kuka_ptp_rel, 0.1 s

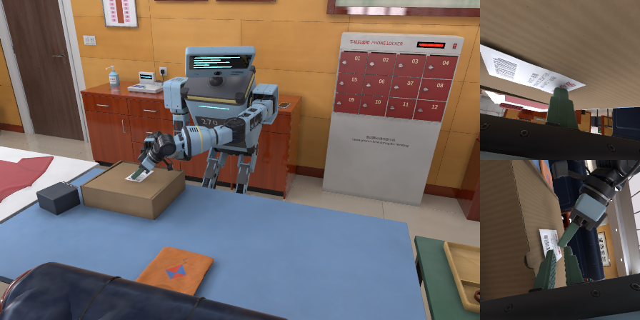R joints 30 -3 1 131 -154 53 69, 546 -182 884, 93 33 -15, 15 3 99, 14. L joints 114 -5 -88 48 -79 44 -26, 665 -168 868, 25 -67 -70, 94 34 1, 0. Torso joints 342. Base. Camera 1761 669 1536, -87 -28 -41, -32 95 1

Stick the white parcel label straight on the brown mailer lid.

R: PTP_REL {A1 -1.06, A2 1.44, A3 1.86, A4 1.93, A5 2.20, A6 0.97, A7 0.28}
